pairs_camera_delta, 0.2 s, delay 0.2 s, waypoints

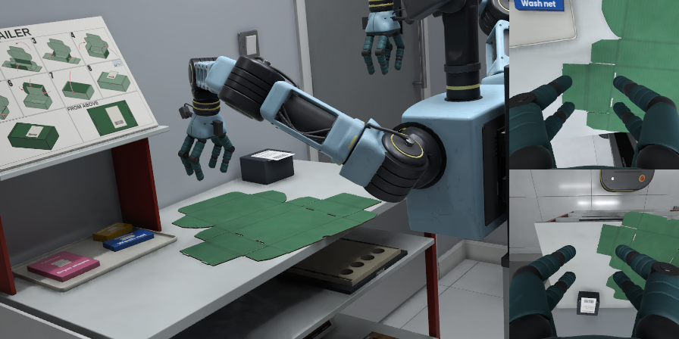R 320 -254 1722, 11 96 25, -65 26 -72, 44, tips 19 -28 131, 19 32 131, -19 32 131, -19 -32 131. L -108 -3 1584, -2 92 40, 74 -25 62, 46, tips 19 29 131, 19 -33 132, -19 -33 132, -19 33 132. Base. Camera 1412, -11 -96 -25

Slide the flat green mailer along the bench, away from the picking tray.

R: position x=+0 y=+0 z=+0 grip=-20 thumb thumb_x=+0 thumb_y=+10 thumb_z=-1 index index_x=+0 index_y=-11 index_z=+0 middle middle_x=+0 middle_y=-11 middle_z=+0 ring ring_x=+0 ring_y=+11 ring_z=+0 | L: position x=-64 y=+76 z=+45 rotation rx=+4.8 ry=+2.1 rz=+4.9 grip=-21 thumb thumb_x=+0 thumb_y=-10 thumb_z=-1 index index_x=+0 index_y=+12 index_z=+0 middle middle_x=+0 middle_y=+12 middle_z=+0 ring ring_x=+0 ring_y=-12 ring_z=+0 | base forward=+0 left=+0 turn_left=+0.0
